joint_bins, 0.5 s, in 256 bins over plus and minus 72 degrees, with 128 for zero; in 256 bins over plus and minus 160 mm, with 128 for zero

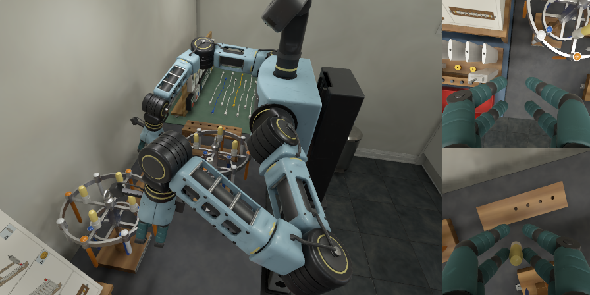R joints 97 8 -109 87 -95 73 5, 489 21 200, 21 -5 -98, -26 -97 -1, 15, tips 19 -15 131, 19 16 131, -19 15 132, -19 -16 132. L joints 121 116 -94 133 -88 106 -68, 300 440 351, 20 1 -98, 10 -100 1, 23, tips 18 19 131, 19 -19 131, -19 -19 131, -19 20 131. Torso joints 752. Base. Camera 123 759 854, 10 -78 -61, -99 -17 4

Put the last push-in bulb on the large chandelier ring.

145 129 145 154 143 144 150 31 128 128 128 128 128 128 128 128 128 128 130 127 128 128 128 128 128 128 128 53 128 128 128 128 128 128 128 128 128 128 128 128 128 128 128 128
